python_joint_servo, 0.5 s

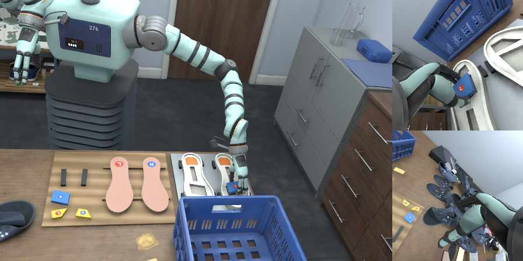R joints 136 47 -98 101 -111 84 -122, 496 -15 411, 0 0 -100, 100 0 0, 81, tips 13 -10 103, 18 89 104, 3 90 105. L joints -11 69 7 89 65 -52 46, 391 621 46, 1 0 -100, -87 -48 -1, 41, tips 12 -12 104, 18 -65 106, 4 -66 105. Torso joints 241. Base. Camera 1394 431 961, -81 2 -58, -9 98 16
right.servo_j([2.372, 0.827, -1.710, 1.759, -1.942, 1.463, -2.130])
right.gripper.move(0.081)
right.move_thumb(0.013, -0.010, 0.103)
right.move_index(0.018, 0.089, 0.104)
right.move_middle(0.003, 0.090, 0.105)
left.servo_j([-0.191, 1.210, 0.114, 1.554, 1.136, -0.903, 0.800])
left.gripper.move(0.041)
left.move_thumb(0.012, -0.012, 0.104)
left.move_index(0.018, -0.065, 0.106)
left.move_middle(0.004, -0.066, 0.105)
torso.move(0.241)
base.move(0.000, 0.000, 0.000)

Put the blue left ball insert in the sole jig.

left.servo_j([-0.181, 1.195, 0.102, 1.550, 1.108, -0.904, 0.816])
left.gripper.move(0.043)
left.move_thumb(0.012, -0.011, 0.104)
left.move_index(0.019, -0.067, 0.106)
left.move_middle(0.004, -0.067, 0.105)
